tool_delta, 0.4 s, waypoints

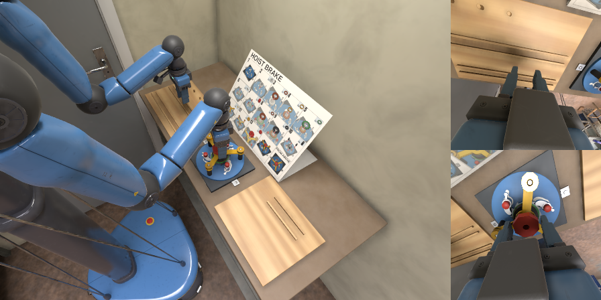R -30 700 529, 0 100 0, 27 0 -96, 60. L -184 684 782, 0 100 -1, 52 -1 -86, 34. Base. Camera 790, -1 80 60, 100 1 0

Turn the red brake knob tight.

R481510485497501500500 L500500500 B500500500
